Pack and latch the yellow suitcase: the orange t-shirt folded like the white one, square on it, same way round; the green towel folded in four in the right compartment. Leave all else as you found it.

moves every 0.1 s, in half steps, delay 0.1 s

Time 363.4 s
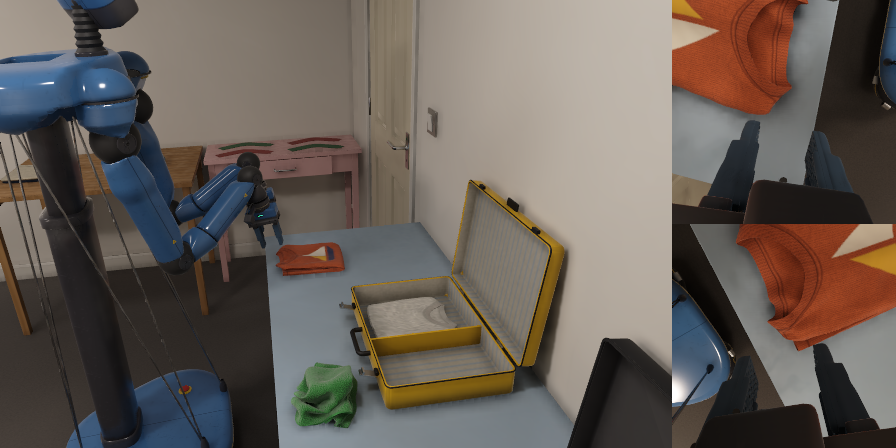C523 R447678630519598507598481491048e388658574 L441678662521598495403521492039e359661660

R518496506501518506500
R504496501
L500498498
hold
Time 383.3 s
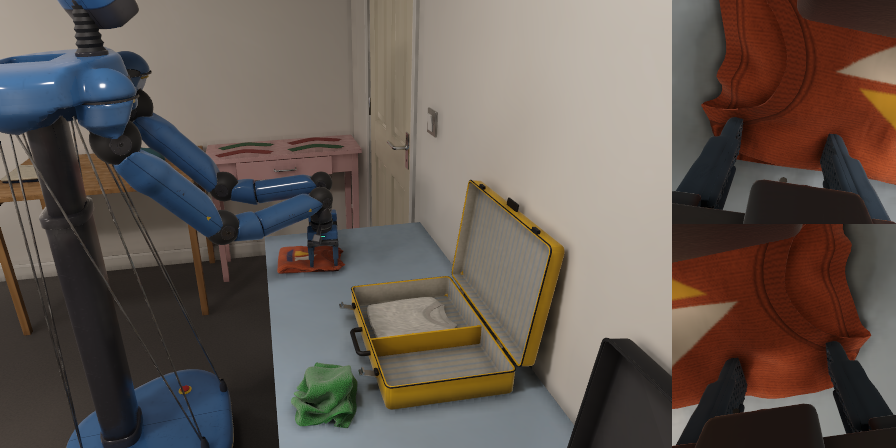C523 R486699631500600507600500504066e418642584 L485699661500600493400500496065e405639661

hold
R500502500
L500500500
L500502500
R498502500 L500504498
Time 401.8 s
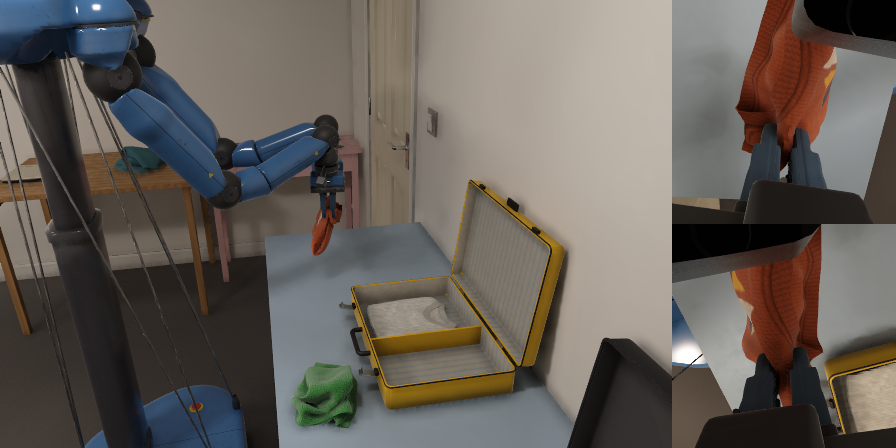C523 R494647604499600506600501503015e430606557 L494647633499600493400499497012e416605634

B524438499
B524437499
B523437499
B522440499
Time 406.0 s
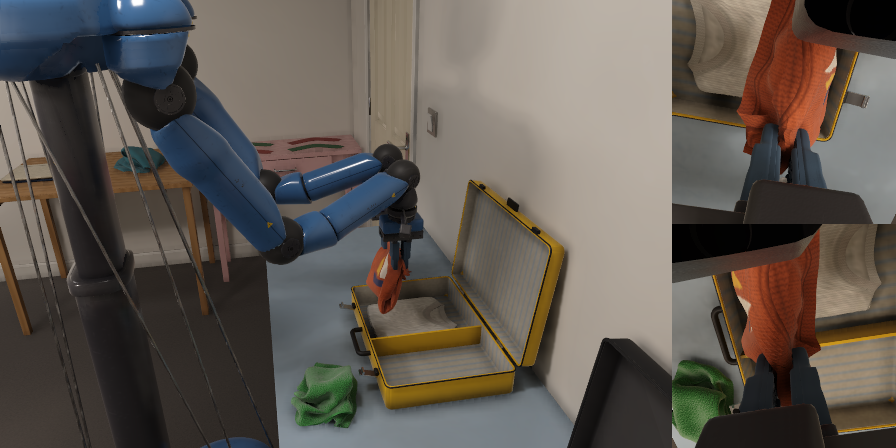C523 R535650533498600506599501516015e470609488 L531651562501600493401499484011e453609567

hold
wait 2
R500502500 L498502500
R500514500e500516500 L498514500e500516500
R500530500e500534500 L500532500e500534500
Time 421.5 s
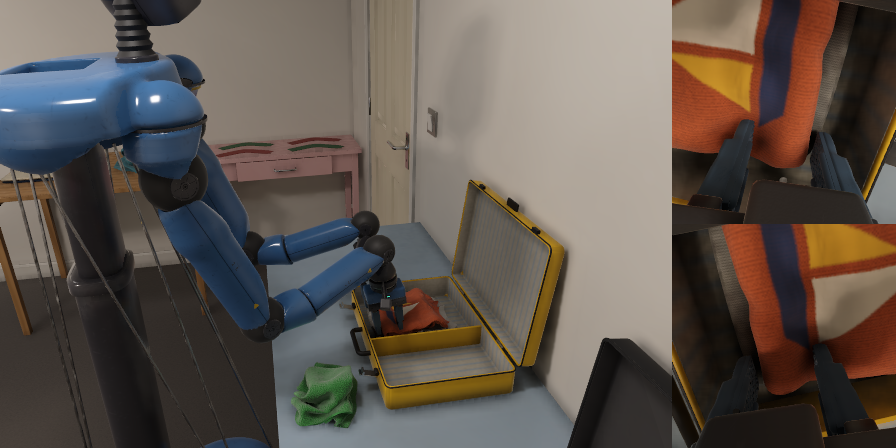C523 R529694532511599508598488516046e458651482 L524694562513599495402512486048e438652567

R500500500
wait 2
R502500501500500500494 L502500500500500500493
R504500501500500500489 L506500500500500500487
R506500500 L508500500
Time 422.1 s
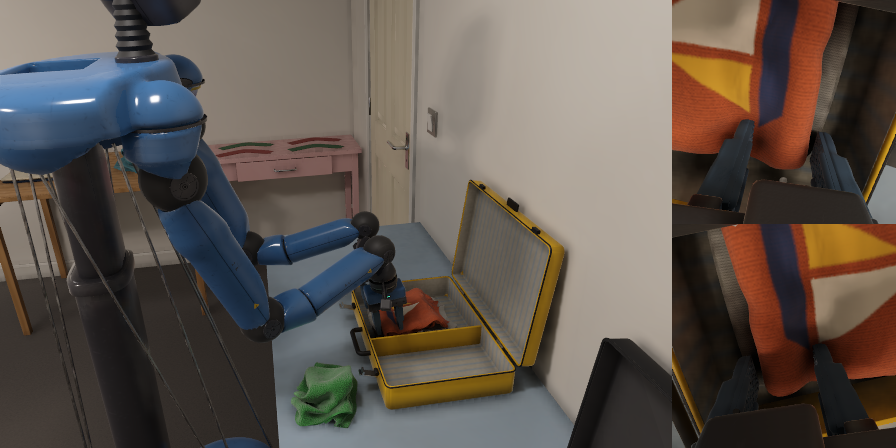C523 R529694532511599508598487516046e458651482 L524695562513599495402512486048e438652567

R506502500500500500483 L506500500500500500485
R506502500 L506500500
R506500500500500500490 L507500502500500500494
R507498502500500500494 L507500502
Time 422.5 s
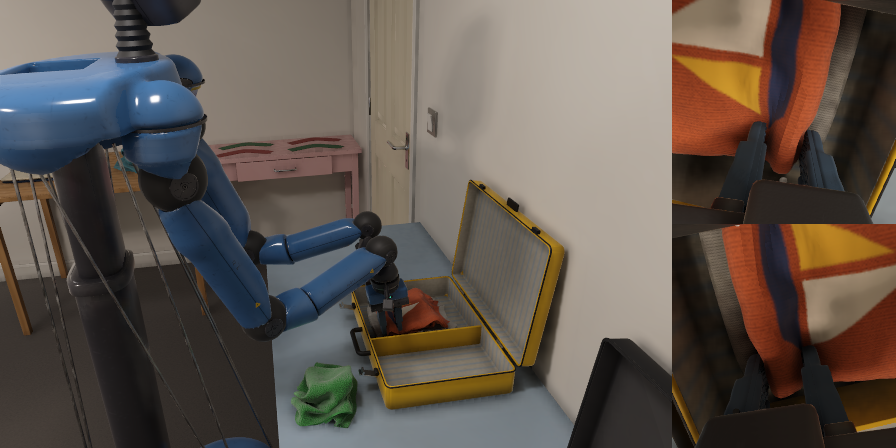C523 R531695532511599508598487516027e459651483 L526695562513599495402512486024e439651567

R507500502500500500490 L506502500500500500494
R506502500 L506502500
R506500500500500500491 L506502500500500500491
R506500500500500500491 L507500502500500500491
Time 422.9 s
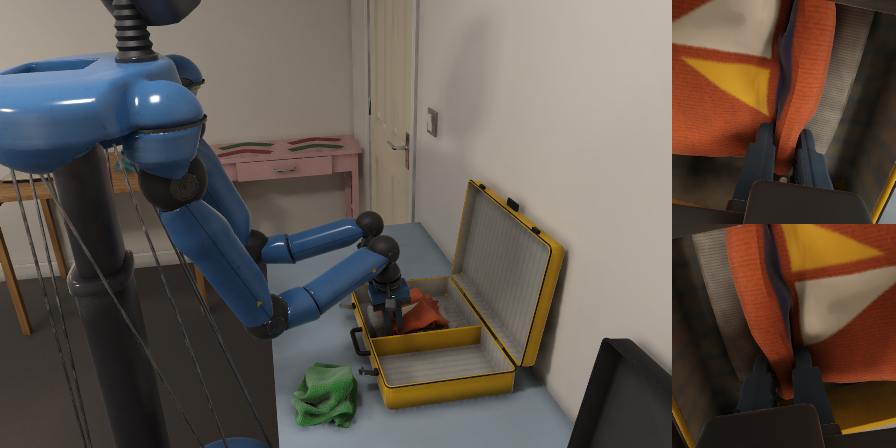C523 R532695532511599508598487516012e460650483 L527695563513599495402512486013e441651567

R506502500500500500495 L507502502500500500494
R506502500500500500495 L504502501500500500494
hold
L502502500
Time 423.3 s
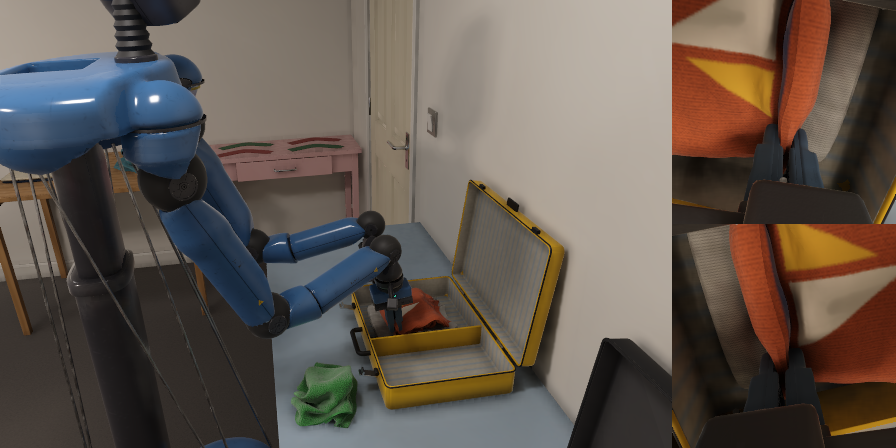C523 R533694532511599508598487516009e461650484 L528694563513599495402512486008e442650567

hold
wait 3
R500494500500500502500 L502494500499498502500
R502486500499500504500 L502486500
R504480499499502504500 L504480501499498504500
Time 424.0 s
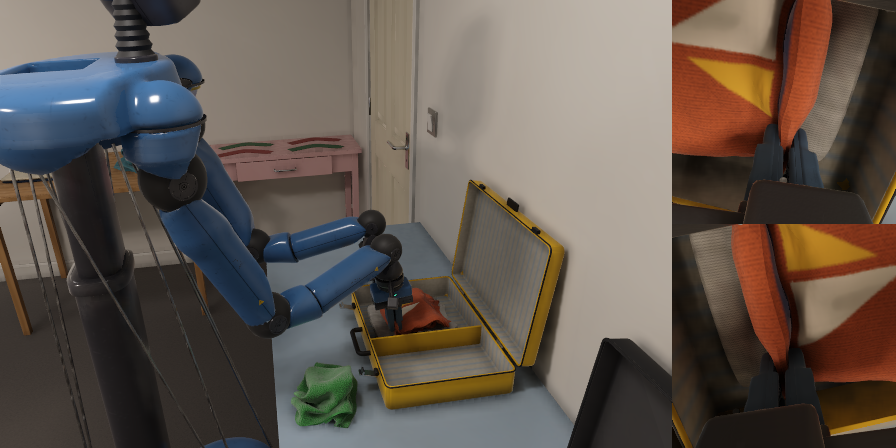C523 R533693532510599509598488516008e461650484 L528693563512599495402511485008e442650568

R504474501500502506500 L504474501500500506500
R506470500 L504472501499500504500
R506472500 L509470502
R509472502 L511472501
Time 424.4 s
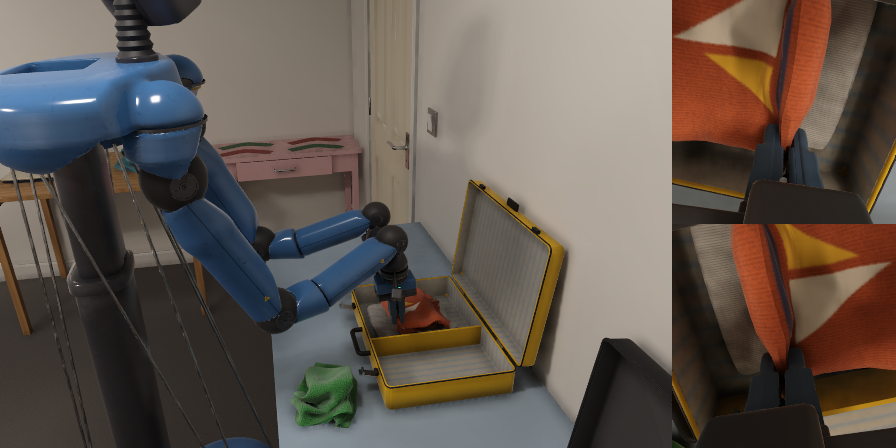C523 R534688532507599508599492515008e464648485 L529688563509599494402508484008e446649568

R511472503 L511474501
R511480501 L511478501
R509486502 L508486500
L504494501
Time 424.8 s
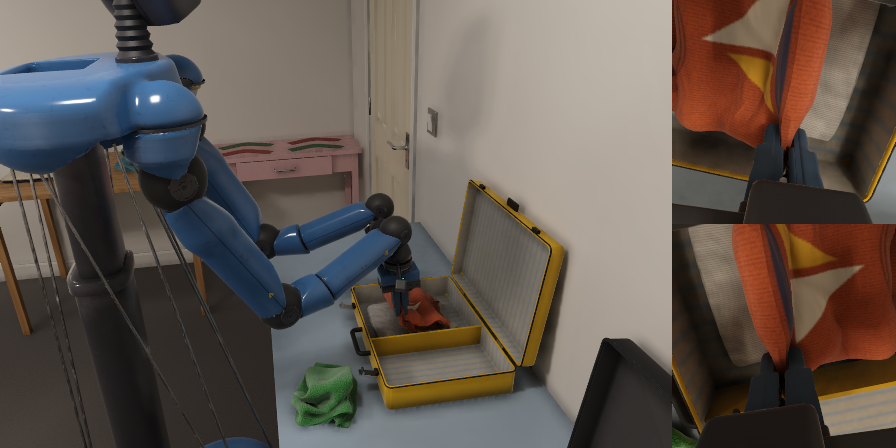C523 R537683533507599508599492515008e467646487 L532683563509599494402508484008e449647568

R500498500 L500496500
hold
hold
L500500500
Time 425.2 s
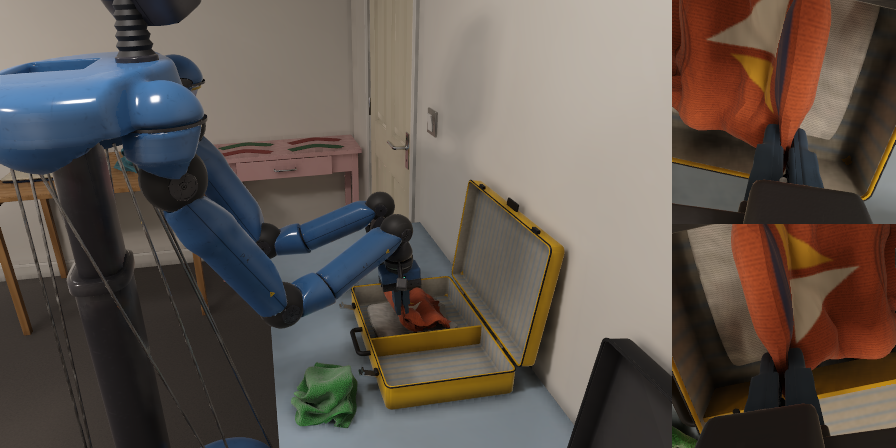C523 R537682533507599508599492515008e468646487 L532682563509599494402508484008e450646568

hold
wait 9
R500494500 L500496500
R500484500e500486500 L500484500e500486500
R500472500e498470499 L500470500e498470500
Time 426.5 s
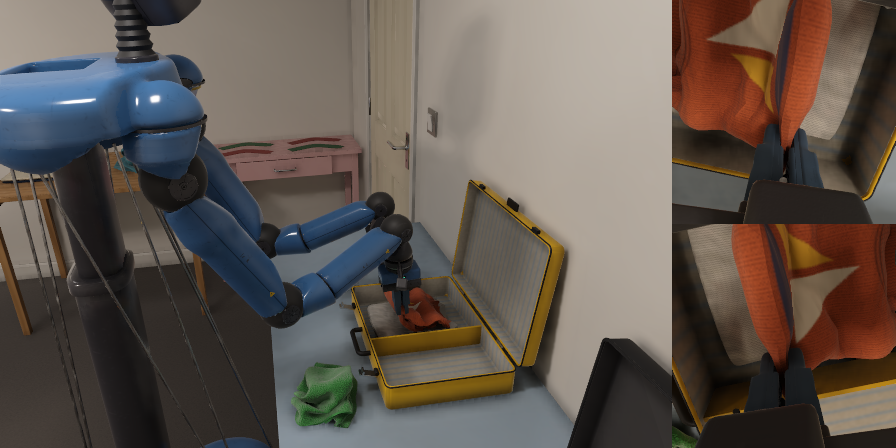C523 R537682533507599508599492515008e468646487 L532682563509599494402508484008e450646568

R498460500e498460499 L500460500e500460500
R498450499e500458500 L498452500e500458500
R500448498e502458501 L498448500e502458500
R500454500e500460500 L500454500e500460500
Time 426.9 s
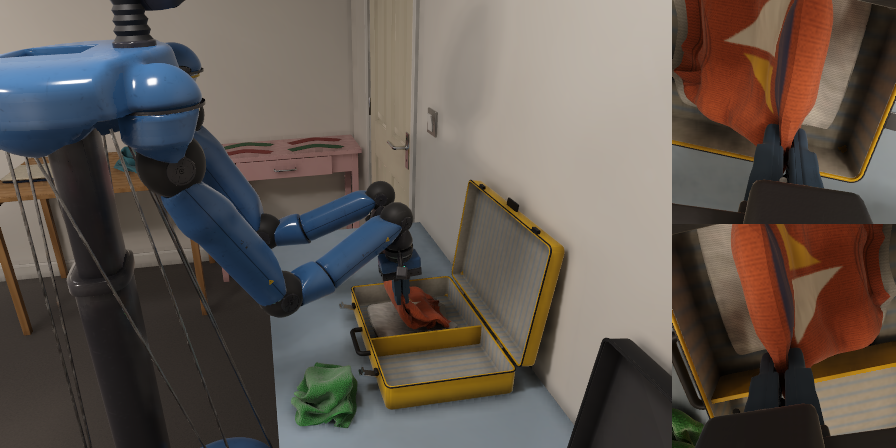C523 R537673533507599508599492515008e468638487 L532673563509599494402508484008e450638568

R500460500e500460500 L500460500e500460500
R500460500e500460500 L500462500e500460500
R500460500e500460500 L498460499e500460500
R500460500e500460500 L498460499e498460500
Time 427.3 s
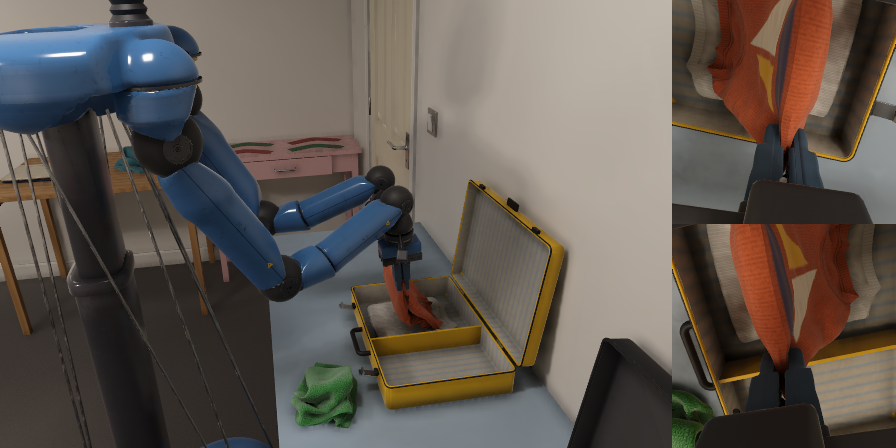C523 R537664533507599508599492515008e468629487 L532664563509599494402508484008e450629568

R498458500e500460500 L500460500e500460500
R498460500e500462500 L500462500e500460500
R500460500e500462500 L500460500e500460500
R500462500e500462500 L498460500e498462500
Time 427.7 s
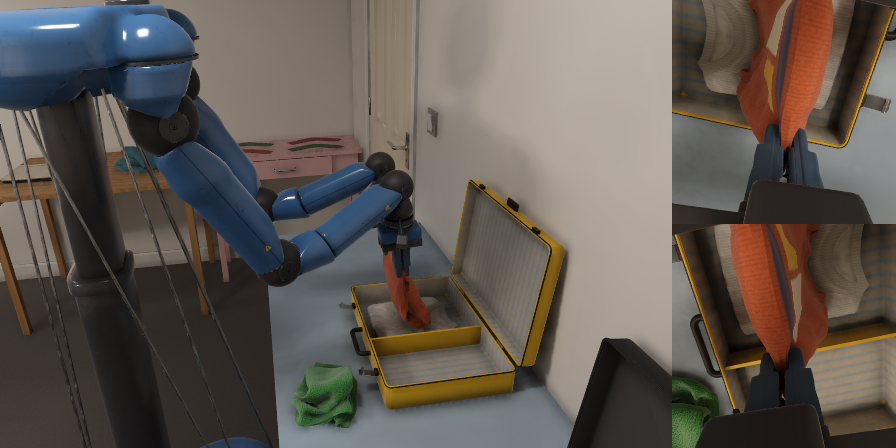C523 R537655533507599508599492515008e468620487 L532655563509599494402508484008e450620568

R500462500e500462498 L500462500e498462500
R500470500e498462499 L500470500e498462500
R500482500e497472497 L500482500e496470499
hold
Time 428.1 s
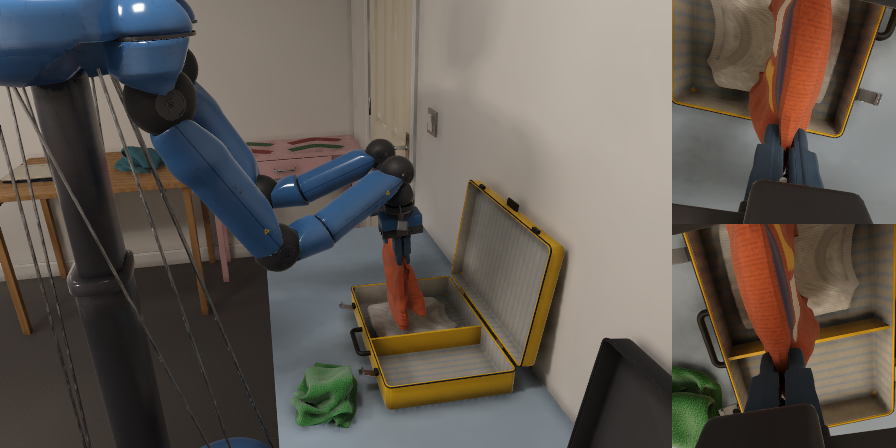C523 R537647533507599508599492515008e468611487 L532647563509599494402508484008e450612568

hold
L500498500
hold
hold
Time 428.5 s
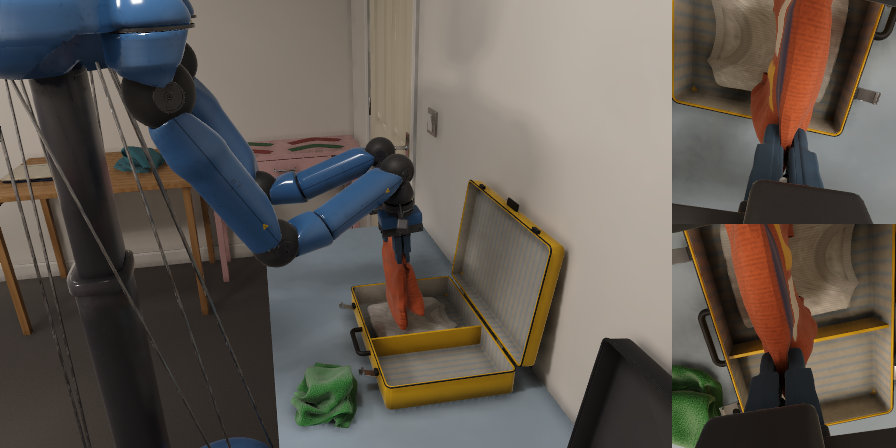C523 R537646533507599508599492515008e468610487 L532646563509599494402508484008e450610568

hold
hold
hold
hold
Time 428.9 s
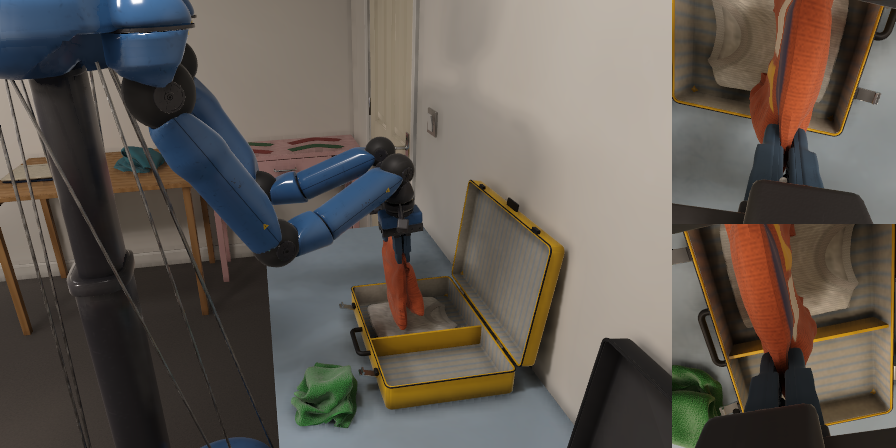C523 R537646533507599508599492515008e468610487 L532646563509599494402508484008e450610568

hold
hold
hold
hold
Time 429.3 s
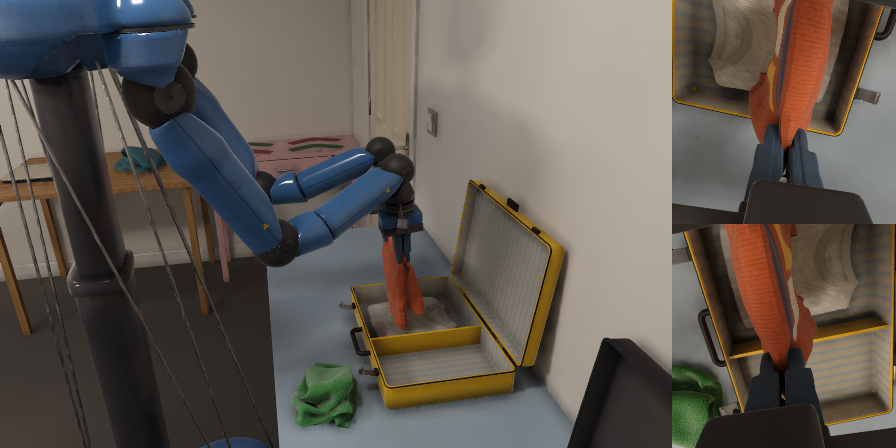C523 R537646533507599508599492515008e468610487 L532646563509599494402508484008e450610568

hold
hold
hold
hold
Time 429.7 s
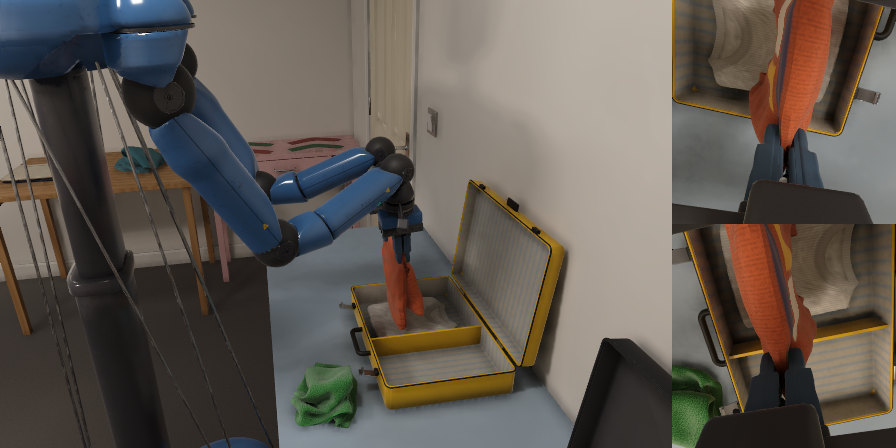C523 R537646533507599508599492515008e468610487 L532646563509599494402508484008e450610568

hold
hold
hold
hold
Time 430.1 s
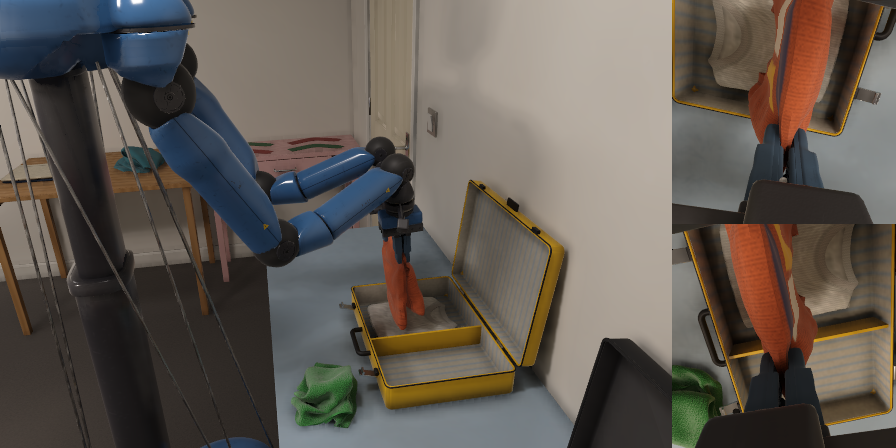C523 R537646533507599508599492515008e468610487 L532646563509599494402508484008e450610568

R508498500 L509498502
R519496501 L519496503
R530496505 L528496503
R536496505 L534496506
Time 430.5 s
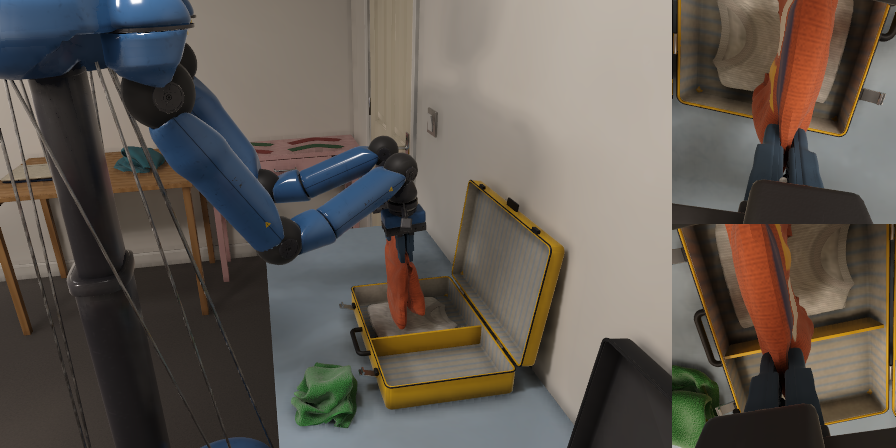C523 R540646533507599508599492515008e469609488 L535646564509599494402508484008e452609568

R538496505 L539496507
R539494507 L541496506
R539494507 L538496505
R536496505 L536496505
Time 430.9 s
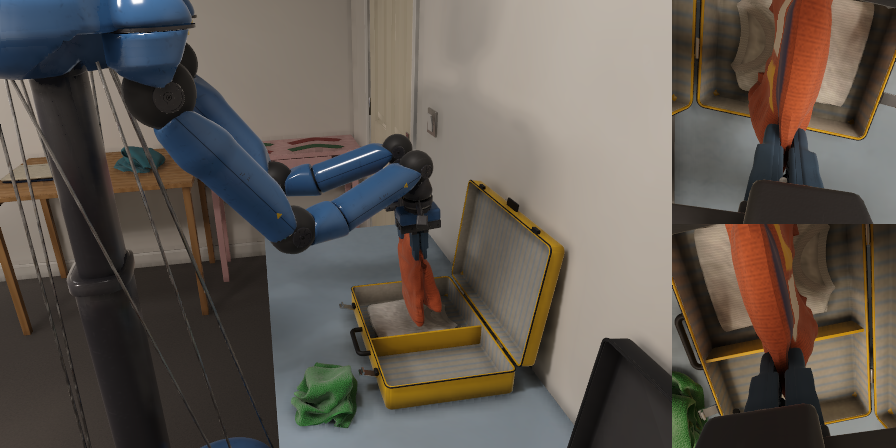C523 R549645535507599508599492515008e476604490 L544645565509599494402508484008e459604568

R536498505 L536496505
R538498505 L539498507
R538498505 L539498507
R539498507 L538498505
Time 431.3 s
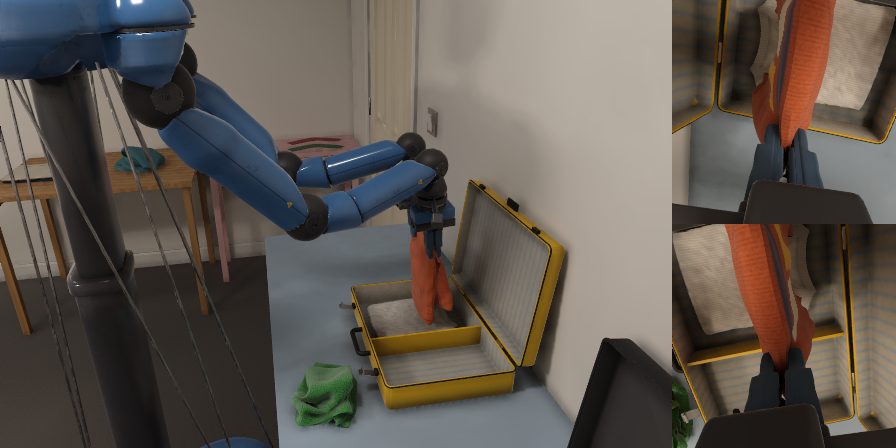C523 R557645536507599508599492515008e483599493 L552645567509599494402508484008e467598569

R539500507 L538498505
R538500505 L537500507
R536500505 L537500507
R536498505 L536500505
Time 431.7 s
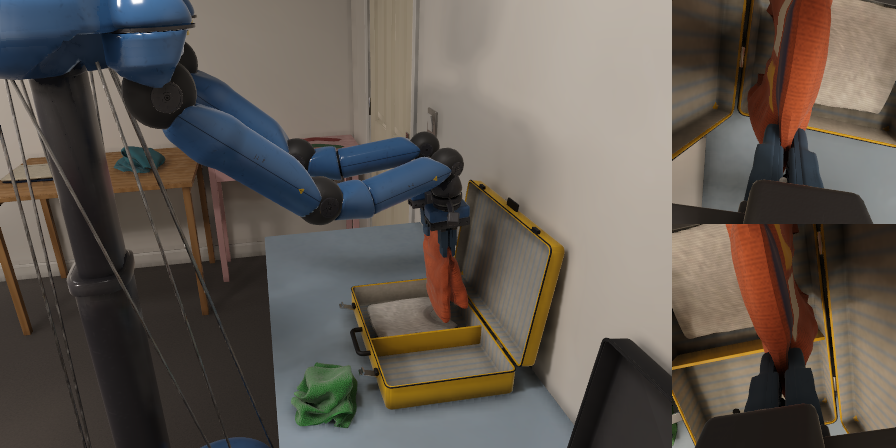C523 R566645537507599508599492515008e490591495 L561645568509599494402508484008e474591570

R528498503 L530500503
R519500503 L519498503
R509500502 L509498502
hold
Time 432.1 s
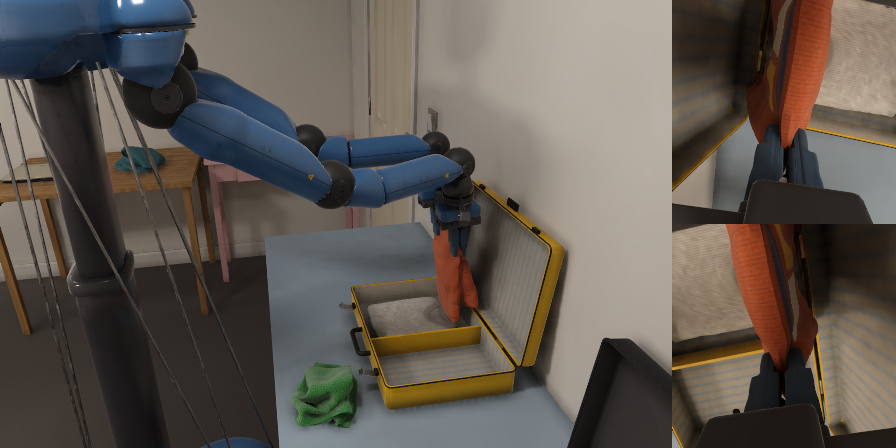C523 R572645538507599508599492515008e496583497 L567645569509599494402508484008e481582570

hold
hold
hold
hold
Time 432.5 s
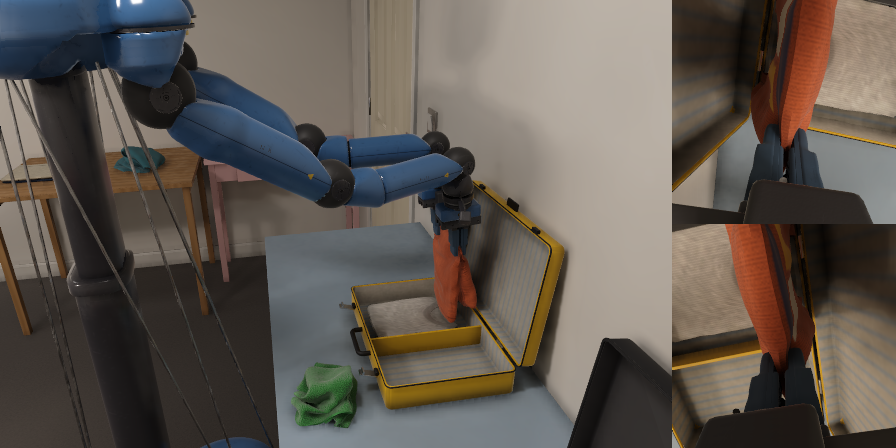C523 R572645538507599508599492515008e496583497 L567645569509599494402508484008e481582570

hold
hold
hold
hold
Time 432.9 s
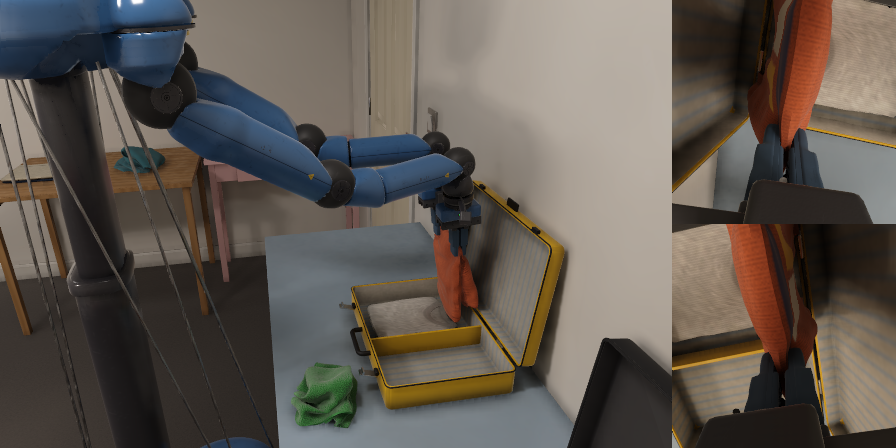C523 R572645538507599508599492515008e496583497 L567645569509599494402508484008e481582570

hold
hold
hold
hold
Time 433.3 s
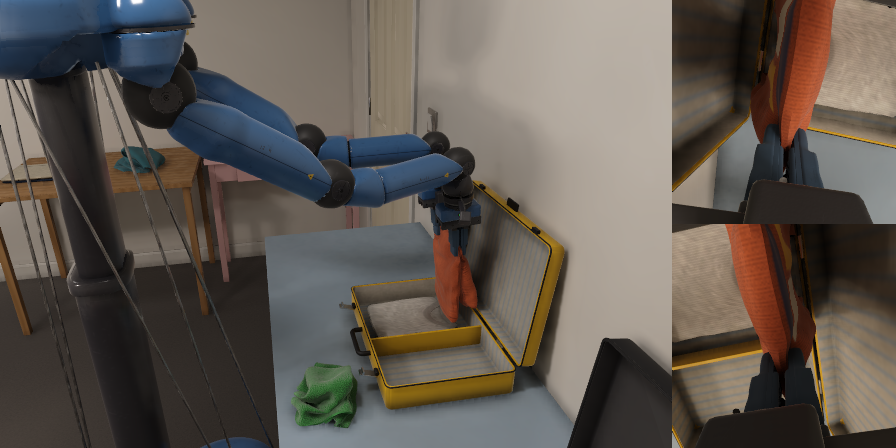C523 R572645538507599508599492515008e496583497 L567645569509599494402508484008e481582570

hold
hold
hold
hold
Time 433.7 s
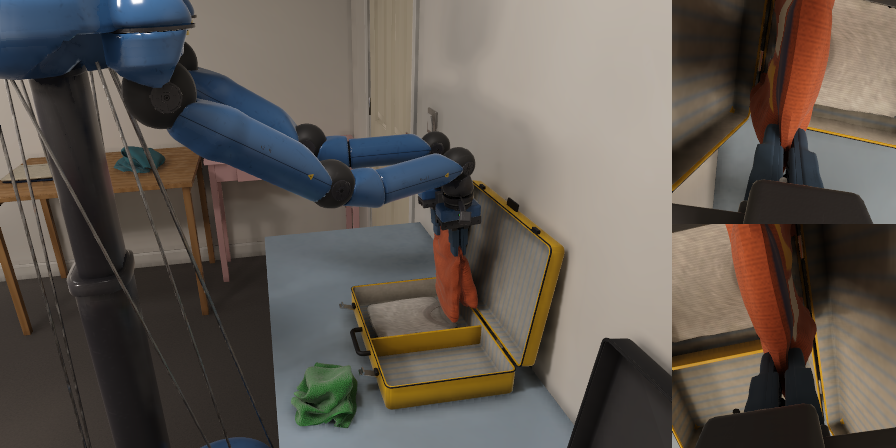C523 R572645538507599508599492515008e496583497 L567645569509599494402508484008e481582570

hold
R500508500 L500506500
R502516500 L500516500
R502522500 L500524500
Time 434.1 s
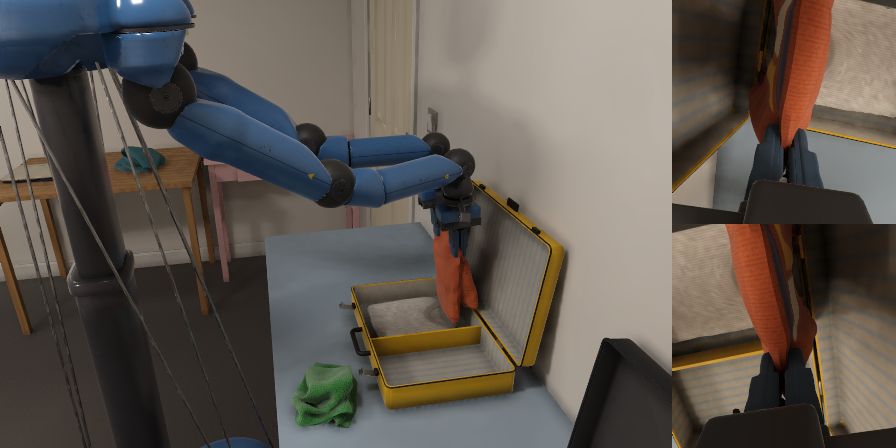C523 R572647538507599508599492515008e496583497 L567647569509599494402508484008e481581570

R500526500 L500528500
R496528501 L498528500
R494528500 L494526500
R487524497 L487524497
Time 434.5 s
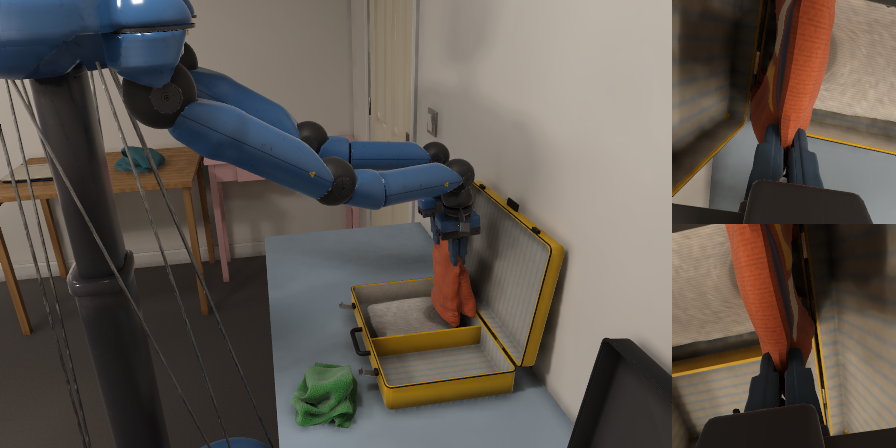C523 R572653538507599508599492515008e497582497 L567653569509599494402508484008e482580570

R481522497 L481524497
R476522496 L476522496
R474522496 L474522496
R474524496 L474522496
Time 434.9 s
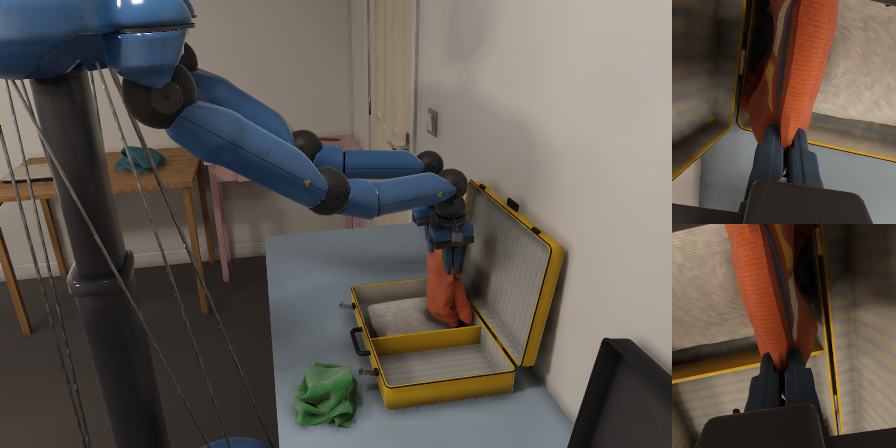C523 R567658537507599508599492515008e494587496 L562658568509599494402508484008e479585570

R476522496 L476522496
R478522495 L478522495
R479522497 L479522497
R477522498 L477520498
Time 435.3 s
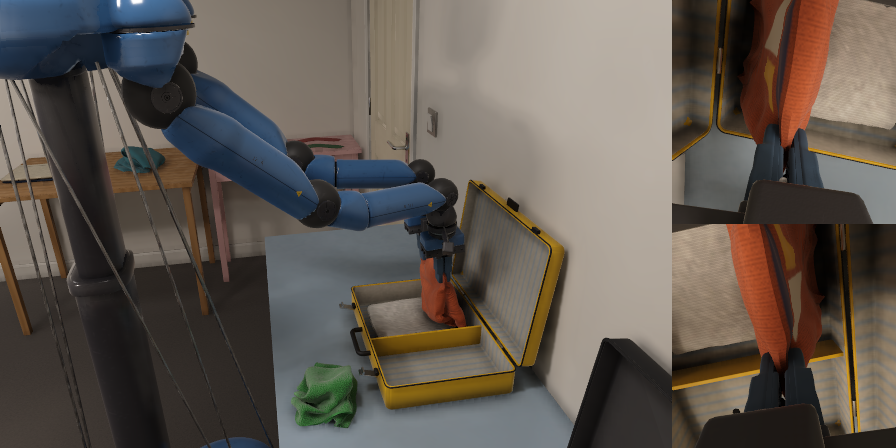C523 R562663537507599508599492515008e489593495 L557663567509599494402508484008e473592569

R476520496 L476522496
R476520496 L476522496
R477520498 L476520496
R477522498 L476520496
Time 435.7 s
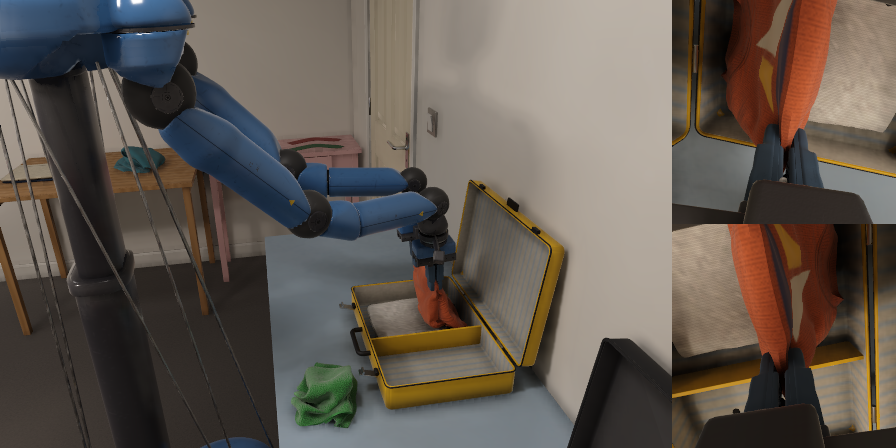C523 R557668536507599508599492515008e484597493 L552668567509599494402508484008e468597569

R476522496 L476520496
R476520496 L477520498
R476520496 L477522498
R476518496 L476520496
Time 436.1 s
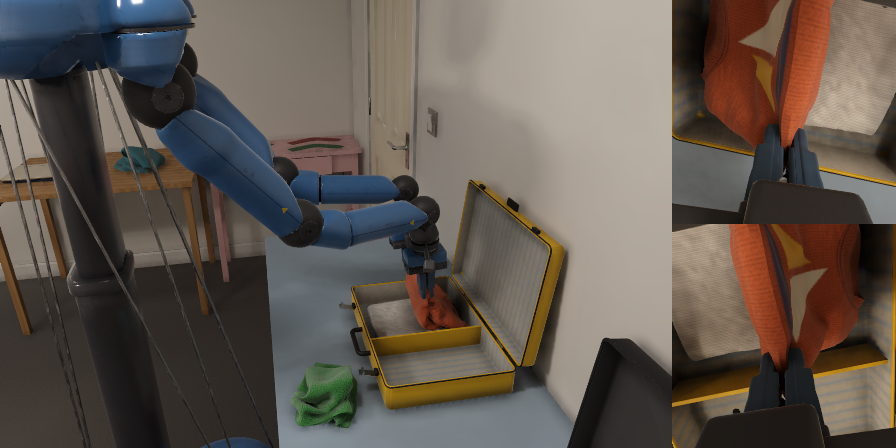C523 R552673535507599508599492515008e480601491 L547673566509599494402508484008e463602569

R474520496 L474520496
R477520498 L476518496
R476520496 L476520496
R476520496 L474520496
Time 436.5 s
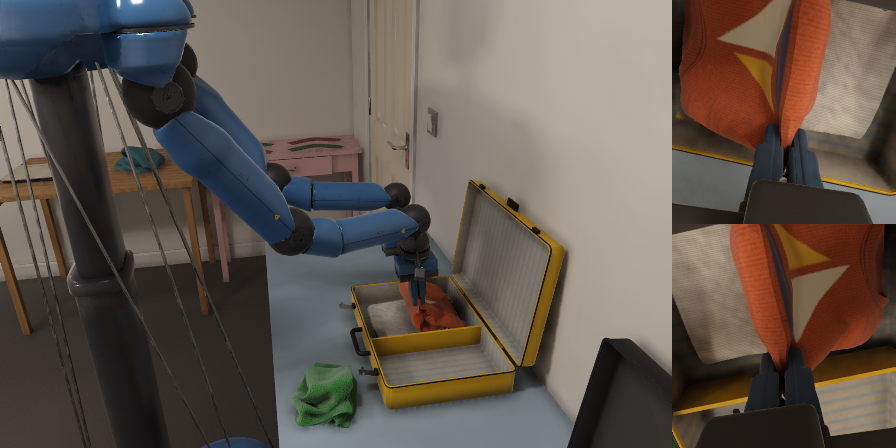C523 R547677534507599508599492515008e475605490 L542677565509599494402508484008e458605568

R474520496 L475520498
R474518496 L476520496
R474520496 L476518496
R476520496 L474518496
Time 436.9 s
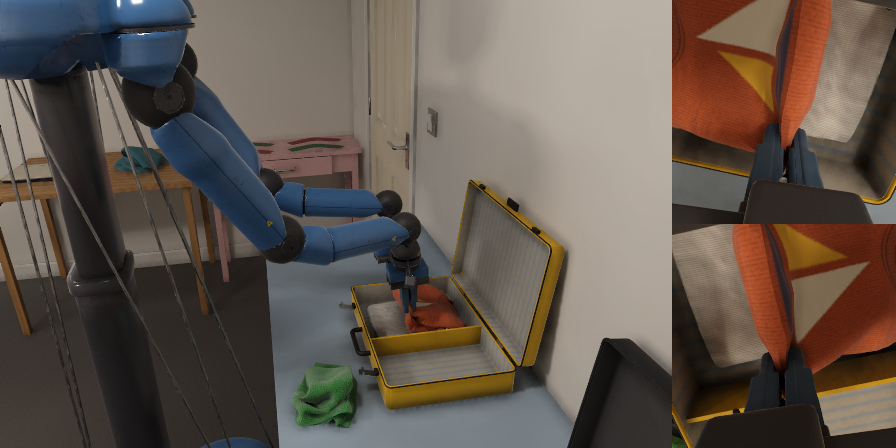C523 R541682533507599508599492515008e470608488 L536682564509599494402508484008e453609568

R476518496 L476518496
R481512499 L481516497
R485510498 L487508499
L492504500
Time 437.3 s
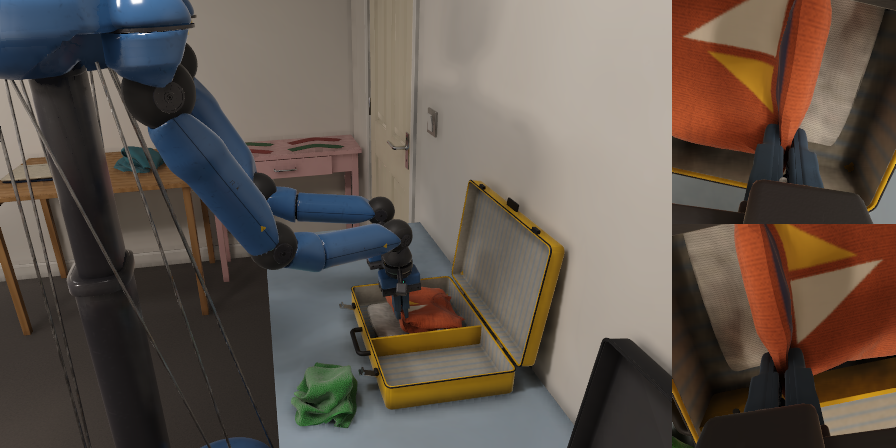C523 R537686533507599508599492515008e466611486 L532686563509599494402508484008e448611568

hold
hold
hold
hold
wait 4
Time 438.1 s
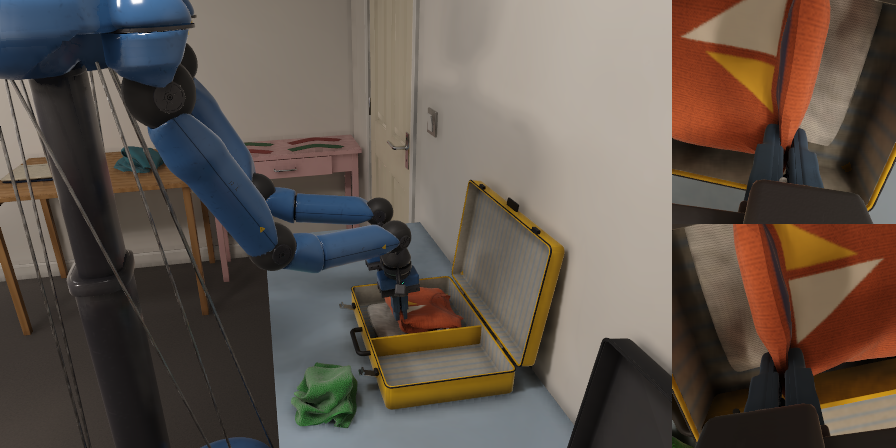C523 R536686533507599508599492515008e466611486 L531686563509599494402508484008e447612568

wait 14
R496502499 L496502499
R491506498 L491504498
R487508499 L487508497
R485510498 L485510498
R485512498 L485512498
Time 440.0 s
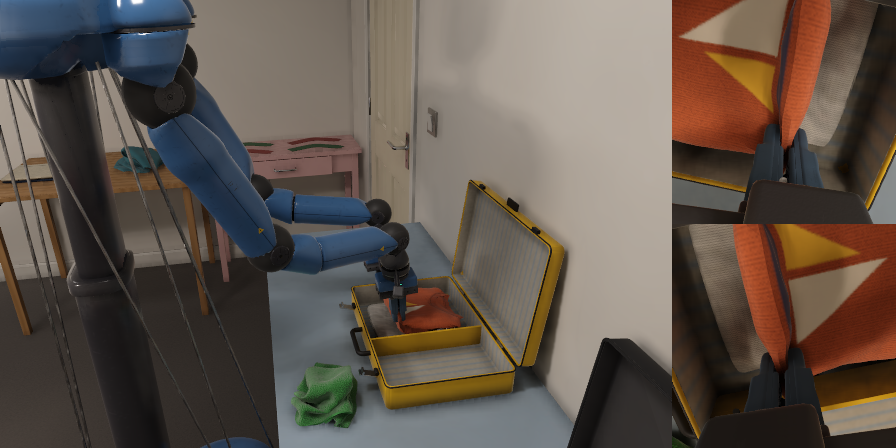C523 R535687532507599508599492515008e465612485 L529687563509599494402508484008e446612568

R485512498 L485512498
R485512498 L487514497
R487514497 L487514497
R489512499 L487510499
